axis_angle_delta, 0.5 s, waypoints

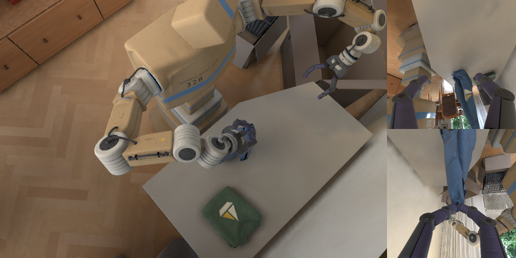R 410 -76 1130, 8 73 -68, -100 10 0, 0, tips 0 4 144, 0 20 145. L 423 325 945, -8 -56 -83, 94 -31 12, 95, tips 0 56 146, 0 -56 147. Base. Camera 464 -358 1941, -22 17 -96, 65 76 -2

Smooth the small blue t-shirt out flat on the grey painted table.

right position: 0.1 0.0 0.1; rotation: 0.82 0.55 0.13 0.3; thumb: 0.0 1.7 -1.1; index: 0.0 -2.9 -1.3
left position: 0.0 -0.1 0.1; rotation: -0.53 0.85 0.07 0.1; gripper: 9.7; thumb: 0.0 0.1 0.0; index: 0.0 -0.1 0.0
base: 0.0 0.0 0.0
